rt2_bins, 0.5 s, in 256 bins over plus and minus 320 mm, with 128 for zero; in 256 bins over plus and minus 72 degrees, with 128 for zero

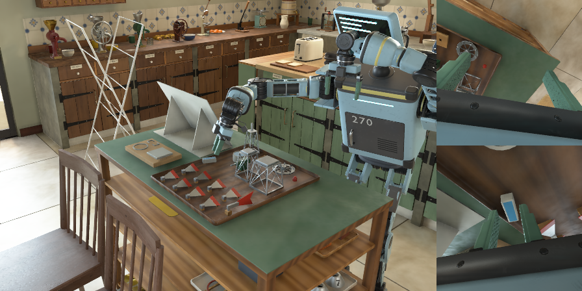R 600 -509 938, 26 -22 -94, 62 79 -1, 31. L 360 -65 1216, 0 0 -100, 0 100 0, 110. Base. Camera 1931 539 1692, -72 -56 -40, -61 79 -1

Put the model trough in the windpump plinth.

0 129 127 124 129 128 129 182 128 128 128 128 128 128 0 128 128 128
